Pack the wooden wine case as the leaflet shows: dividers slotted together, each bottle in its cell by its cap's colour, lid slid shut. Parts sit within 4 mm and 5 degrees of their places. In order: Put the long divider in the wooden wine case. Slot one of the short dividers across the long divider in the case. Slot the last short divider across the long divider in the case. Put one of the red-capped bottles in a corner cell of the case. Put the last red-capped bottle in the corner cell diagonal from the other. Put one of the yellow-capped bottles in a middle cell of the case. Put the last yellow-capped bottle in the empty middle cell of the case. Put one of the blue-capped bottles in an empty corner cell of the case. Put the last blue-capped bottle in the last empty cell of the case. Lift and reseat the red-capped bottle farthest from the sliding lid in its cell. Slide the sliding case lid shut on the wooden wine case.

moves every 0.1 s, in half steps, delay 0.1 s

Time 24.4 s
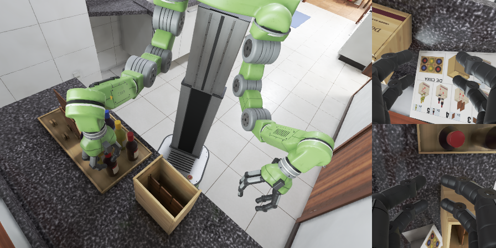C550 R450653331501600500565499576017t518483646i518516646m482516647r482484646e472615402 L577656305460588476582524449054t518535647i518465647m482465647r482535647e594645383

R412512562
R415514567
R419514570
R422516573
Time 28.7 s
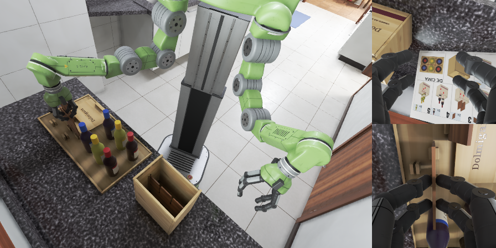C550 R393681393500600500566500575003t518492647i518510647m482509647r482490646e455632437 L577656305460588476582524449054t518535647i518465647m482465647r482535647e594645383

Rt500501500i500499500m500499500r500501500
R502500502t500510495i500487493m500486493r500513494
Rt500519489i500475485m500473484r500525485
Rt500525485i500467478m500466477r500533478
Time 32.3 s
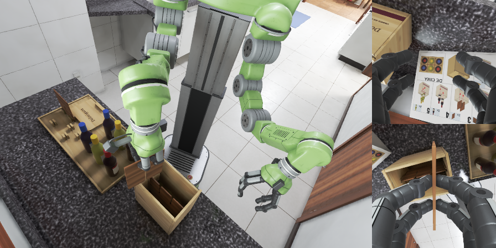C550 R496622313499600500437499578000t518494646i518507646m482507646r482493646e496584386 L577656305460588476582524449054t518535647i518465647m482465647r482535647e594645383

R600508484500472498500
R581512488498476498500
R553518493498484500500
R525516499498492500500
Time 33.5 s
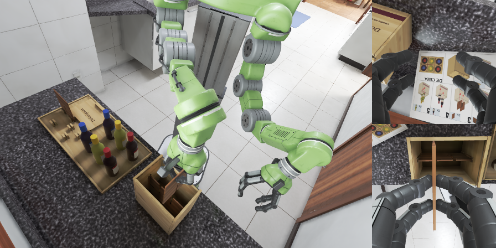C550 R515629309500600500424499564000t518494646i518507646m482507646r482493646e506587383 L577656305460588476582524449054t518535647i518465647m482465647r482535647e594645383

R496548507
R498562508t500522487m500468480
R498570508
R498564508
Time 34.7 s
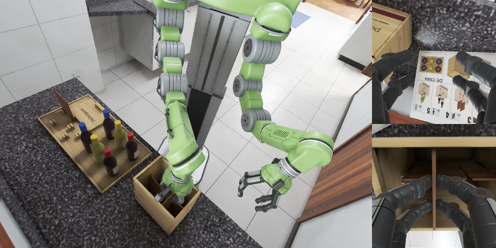C550 R515671309499600501423499564000t519494646i518507646m482507646r482493646e505618385 L577656305460588476582524449054t518535647i518465647m482465647r482535647e594645383

R499560506
R499544504
R499528504
hold
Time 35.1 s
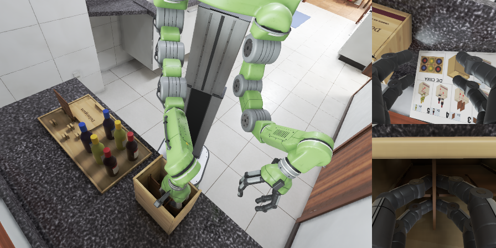C550 R515681309499600501423499564000t519494646i518507646m482507646r482493646e505621386 L577656305460588476582524449054t518535647i518465647m482465647r482535647e594645383

R499502506
hold
hold
Rt500512494i500482491m500483491r500517491
Rt500499500i500499500m500499500r500501500
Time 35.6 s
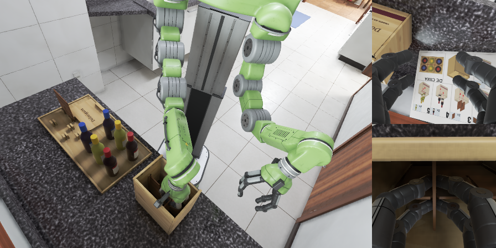C550 R515682309500600500423499564000t519493646i518508646m482507646r482493646e505621386 L577656305460588476582524449054t518535647i518465647m482465647r482535647e594645383

R499496504i500501500m500501500r500499500
R499492504t500499500i500501500m500501500r500499500
R499474506t500499499i500501499m500501499r500499499
R499450506t500498499i500502499m500502499r500498499
R499420506t500493500i500507500m500507500r500493500
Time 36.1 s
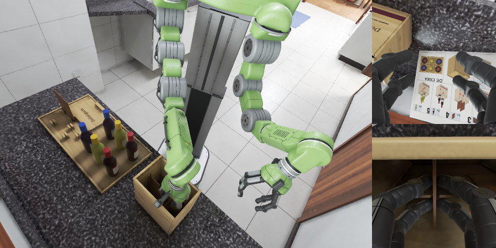C550 R515679309500600500423499564004t519491646i518511646m482510646r482491646e505620386 L577656305460588476582524449054t518535647i518465647m482465647r482535647e594645383

R492402508t500493501
R465412519500508500500i500504501r500495501
R433440532502516500500
R409468541502520500500
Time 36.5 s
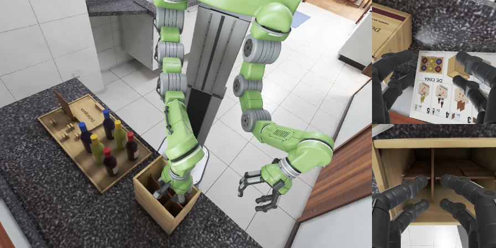C550 R512662310500600500425500566016t518485646i518516646m482516646r482485646e504616386 L577656305460588476582524449054t518535647i518465647m482465647r482535647e594645383

R396486544502524500500
R391496547502526500500
R392496549502526500500
R394496552502526500500
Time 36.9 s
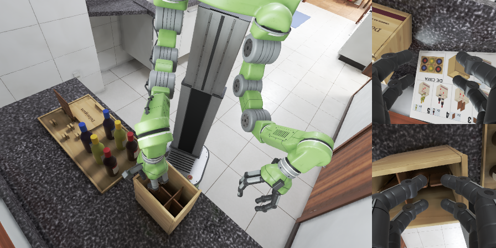C550 R492658318500600500437500577017t518484646i518517647m482517646r482484646e493620392 L577656305460588476582524449054t518535647i518465647m482465647r482535647e594645383

R394496552502526500500
R395498554502526500500
R397500557502526500500
R398502559502528500500
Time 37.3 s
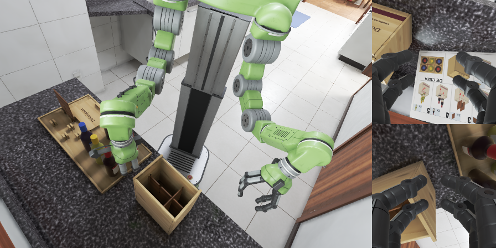C550 R467657330500600500455500589017t518484646i518517647m482517646r482484646e480622402 L577656305460588476582524449054t518535647i518465647m482465647r482535647e594645383

R400502561502528500500
R403504564500528500500
R407504567500528500500
R410506570502528500500
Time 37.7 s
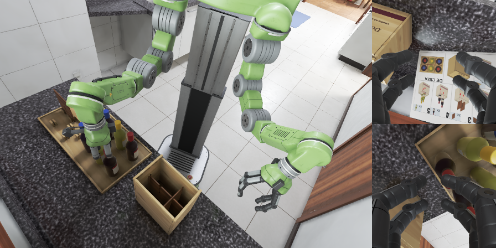C550 R446658342500600500474500597017t518484646i518517647m482517646r482484646e471624411 L577656305460588476582524449054t518535647i518465647m482465647r482535647e594645383

R412506572502528502500
R416508573500530502500
R417508576500530500500
R419510578502530500500
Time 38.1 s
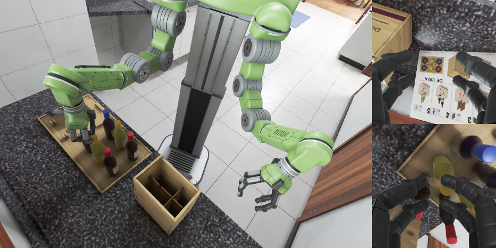C550 R429660355500600500493500600017t518484646i518517647m482517646r482484646e466625418 L577656305460588476582524449054t518535647i518465647m482465647r482535647e594645383

R420510580502530500500
R424512583502530500500
R425512586500530500500
R429514586500530502500
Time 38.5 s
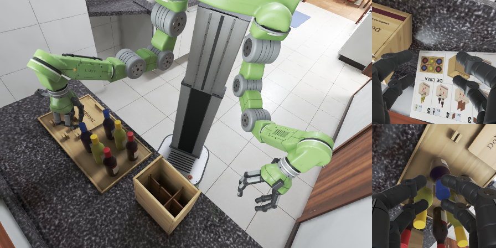C550 R410662374501600500519500598017t518484646i518517647m482517646r482484646e458628428 L577656305460588476582524449054t518535647i518465647m482465647r482535647e594645383

R431516589502530502500
R435518590502530500500
R437520590500530500500
R438520591500530500500
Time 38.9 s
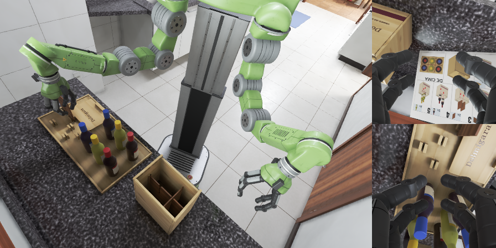C550 R395666393501600500540500592017t518484646i518517647m482517646r482484646e452632436 L577656305460588476582524449054t518535647i518465647m482465647r482535647e594645383

R440520591502530502500
R443522590502528502500
R448522583500526500500
R464518561500520500500
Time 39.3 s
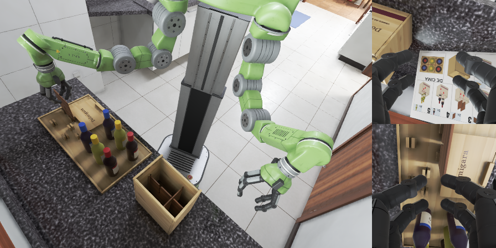C550 R382671412501600500559500581017t518484646i518517647m482517646r482484646e446635444 L577655305460588476582524449054t518535647i518465647m482465647r482535647e594645383

R476514542502514502500
R489508520
hold
hold
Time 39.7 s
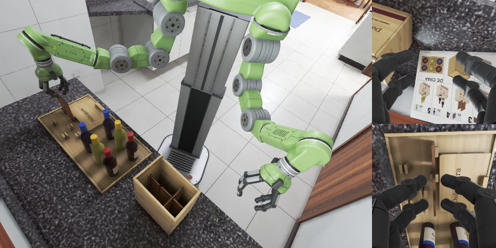C550 R377674419500600500566500575017t518484646i518517647m482517646r482484646e444637446 L577655305460588476583524449054t518535647i518465647m482465647r482535647e594645382

hold
hold
hold
R502514502
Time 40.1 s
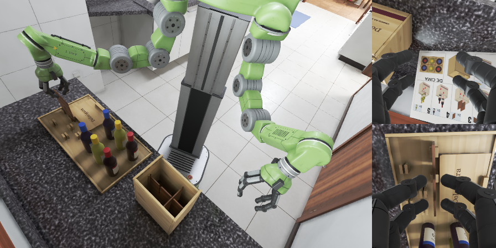C550 R377674419500600500566500575017t518484646i518517647m482517646r482484646e445637446 L577656305460588476582524449054t518535647i518465647m482465647r482535647e594645383

R502530500e502516500
R504536501e504514501
R502528500e504508501
R503516503e502504500
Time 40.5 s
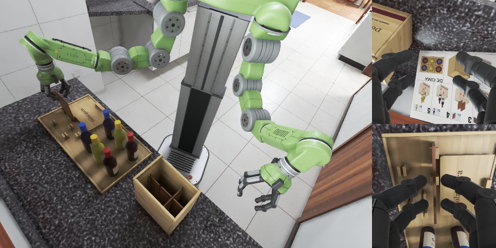C550 R377680419500600500566500575017t518484646i518517647m482517646r482484646e446640446 L577656305460588476583524449054t518535647i518465647m482465647r482535647e594645383

R503504503e500500500
Re498500500
hold
Rt500502500i500497500m500497500r500502500
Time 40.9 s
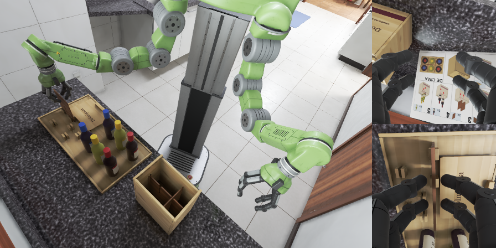C550 R377682419500600500566500575017t518484646i518517647m482517646r482484646e446640446 L577656305460588476583524449054t518535647i518465647m482465647r482535647e594645383

Rt500505500i500495500m500495500r500504500
Ri500494500r500504500
Rt500505500i500494500m500495500r500505500
Rt500505500i500494500m500495500r500505500
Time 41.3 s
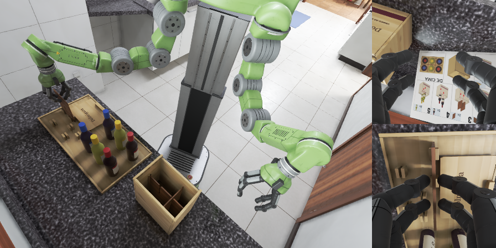C550 R377682419500600500566500575006t519489646i518511647m482512647r482488646e446640446 L577656305460588476583524449054t518535647i518465647m482465647r482535647e594645383

Rt500505500i500494500m500495500r500505500
Rt500501500i500499499m500495500r500505500
Rt500501499i500497498m500498499r500501499
Rt500510495i500484492m500486493r500513493
Rt500519490i500472485m500474485r500525485
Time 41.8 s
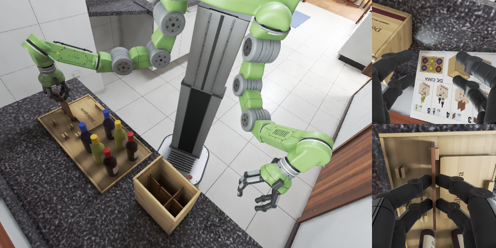C550 R377681419500600500566500575001t519491647i518509647m482508647r482491647e446640446 L577655305460588476583524449054t518535647i518465647m482465647r482535647e594645383

R502494500t500525486i500465478m500467479r500533479
R502474500i500467478
R502450498m500469480
R505426485500496500500
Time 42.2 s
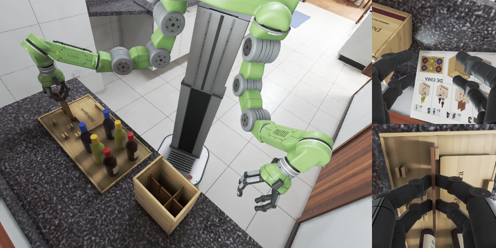C550 R377678419500600500566500575000t519493646i518507646m482507646r482493645e445637446 L577655305460588476583524449054t518535647i518465647m482465647r482535647e594645383

R510418465500490500500
R516426438500484500500
R519442414500478500500
R522448404500474500500
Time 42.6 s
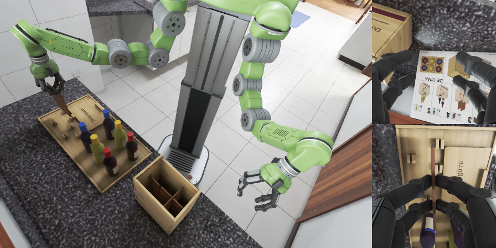C550 R378664411500600500560500580000t519493646i518507646m482507646r482493645e445628442 L577655305460588476583524449054t518535647i518465647m482465647r482535647e594645383

R526450403500474500500
R530452404498474500500
R533454407498474500500
R537454410498474500500
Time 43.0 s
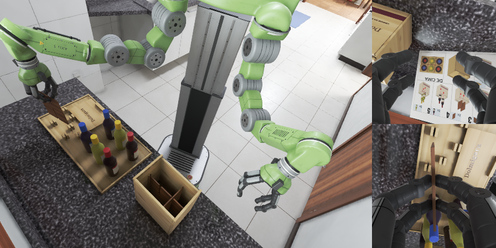C550 R384653388500600501542499591000t519493646i518507646m482507646r482493645e444615428 L577656305460588476583524449054t518535647i518465647m482465647r482535647e594645383

R543454409498472500500
R549458411498472500500
R555460412498474502500
R560464415500474502500
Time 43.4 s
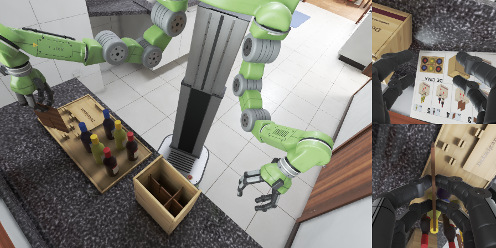C550 R393644368501600500522500597000t519493646i518507646m482507646r482493645e446606417 L577655305460588476583523449054t518535647i518465647m482465647r482535647e594645383

R566466418500474500500e526458450 Le499502496
R571468422498474500500
R576468425498474500500
R581472430498472500500
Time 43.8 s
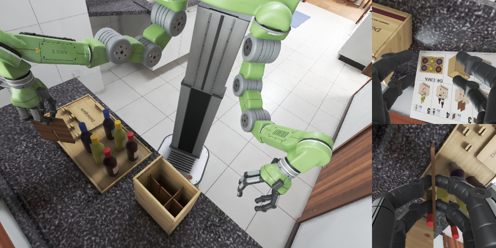C550 R408637349500600501503499600000t519493646i518507646m482507646r482493645e453598407 L577656305460588476583524449054t518535647i518465647m482465647r482535647e594646383

R584472435498472500500
R587474440498474500500
R590476445498474500500
R595480452500472500500
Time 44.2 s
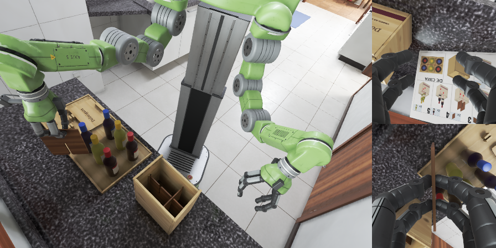C550 R423632336500600500485500599000t519493646i518507646m482507646r482493645e459593401 L577656305460588476583524449054t518535647i518465647m482465647r482535647e594646383

R598480457500472500500e546496467
R603484464498474500500e547502472
R604486468498474500500
R606488475500472500500
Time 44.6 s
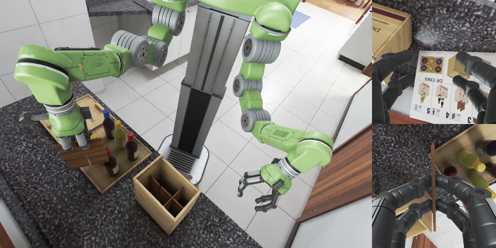C550 R447628325500600500463500593000t519493646i518507646m482507646r482493645e472591394 L577656305460588476583524449054t518535647i518465647m482465647r482535647e594646383

R607490481500472500500
R607492487498474500500
R608494492498474498500
R610498496500472498500
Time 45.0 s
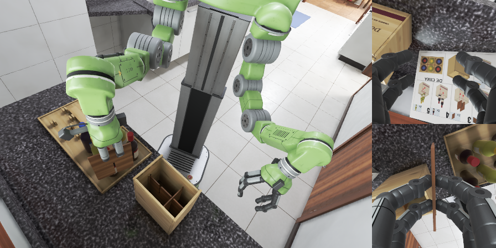C550 R471627320499600500445500584000t519493646i518507646m482507646r482493645e484590393 L577656305460588476582524449054t518535647i518465647m482465647r482535647e594646383

R609498500500472498500
R604500501500474500500
R594500503500478500500
R573500504500482498500
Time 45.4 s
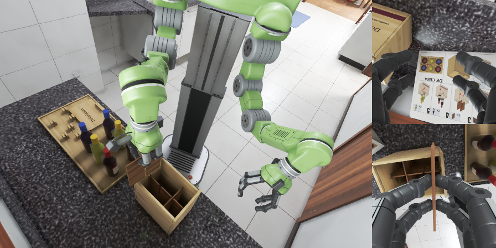C550 R491627319499600500431500572000t519493646i518507646m482507646r482493645e493589393 L577656305460588476582524449054t518535647i518465647m482465647r482535647e594646383

R546498504498488498500t500524485i500467479m500469479r500531480
R521498505
hold
hold
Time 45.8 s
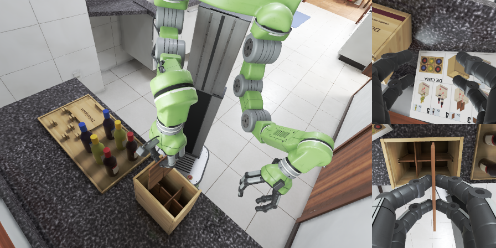C550 R503627319500600500425500566000t519493646i518507646m482506646r482493645e499589393 L577656305460588476582524449054t518535647i518465647m482465647r482535647e594646383

hold
hold
R499498506500498500500
R499506506
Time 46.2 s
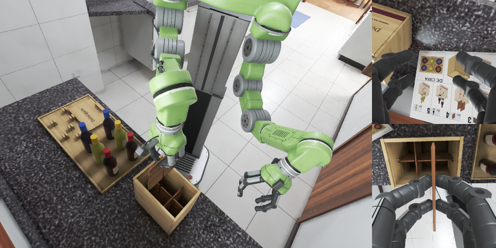C550 R503627319500600500425500566000t519493646i518507646m482506646r482493645e499589393 L577656305460588476582524449054t518535647i518465647m482465647r482535647e594646383

R497518505500500502500
R497532505500500502500
R497544505e501546496
R497556505
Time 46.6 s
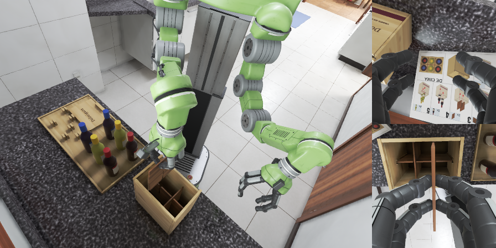C550 R503632319499600500424500565000t519493646i518507646m482506646r482493645e499596393 L577656305460588476582524449054t518535647i518465647m482465647r482535647e594646382

R497566505
R499566504
R499560506
R499560506
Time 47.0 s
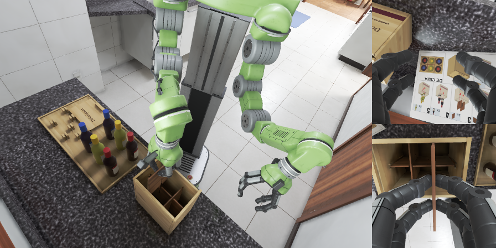C550 R503646319499600500424499565000t519493646i518507646m482506646r482493645e499608394 L577656305460588476582524449054t518535647i518465647m482465647r482535647e594646382

R499572504e499548506
R499576504
R499564504
R499558504
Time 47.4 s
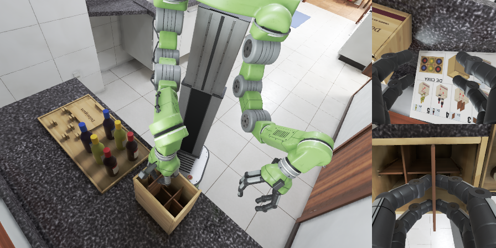C550 R503659319499600500424499565000t519493646i518507646m482506646r482493645e499616395 L577656305460588476582524449054t518535647i518465647m482465647r482535647e594646382

R499566504
R499570506
R499564504
R499552504
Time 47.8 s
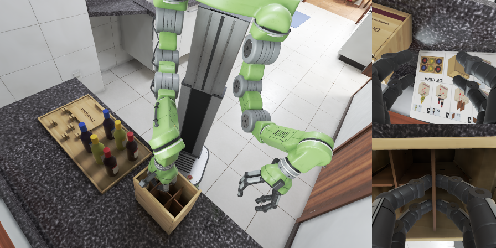C550 R503675319499600500424499565000t519493646i518507646m482506646r482493645e499627396 L577656305460588476582524449054t518535647i518465647m482465647r482535647e594646382

R499536504
R499520504
hold
hold
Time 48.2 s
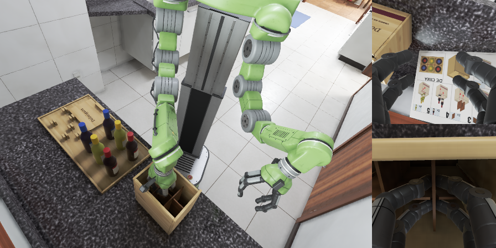C550 R503682319499600500424499565000t519494646i518507646m482507646r482493645e499630396 L577656305460588476582524449054t518535647i518465647m482465647r482535647e594646382

R497500503
R497500503
Rt500513494i500482492m500483492r500517492 Lt500495500i500505500m500505500r500495500
R497498503t501500500i500499500m500499500r500501500
Rt500499500i500501500m500501500r500499500 Lt500495500i500505500m500505500r500495500
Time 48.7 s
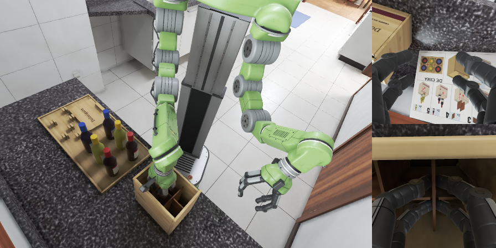C550 R503682319499600500424500565000t519493646i518507647m482507646r482493646e499630397 L577656305460588476582524449049t518533647i518467647m482467647r482533647e594646382

R497498503t500499499i500501499m500501499r500499499 Lt500499500i500501500m500501500r500499500
R499486504t500499499i500501499m500501499r500499499 L485496505498500500500t500493498i500509498m500509498r500491498e493500503
R499462504t500498500i500502500m500502500r500498500 L461494510496498499500t500497500i500503500m500503500r500497500e482504508
R499434504t500491500i500510500m500509500r500491500 L435492514492498500500t500495499i500506499m500506499r500494499e471514512
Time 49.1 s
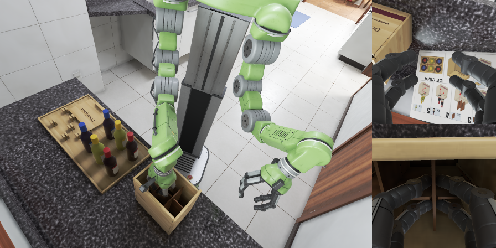C550 R503681319499600500424499565003t519491646i518509646m482509646r482490646e499630396 L576656305460588476582524448041t518528646i518471646m482471646r482529646e594646383

R499408506t500486501i500514500m500514501r500486501 L409490520490498500500t500501501i500499501m500499501r500501501
R482406514500506500500t500486501i500515500m500515501r500485501 L394488523488496499500
R453424528500514500500t500491500 L390488524487496501500
R424454544502522500500r500495500 L389492528487496501500
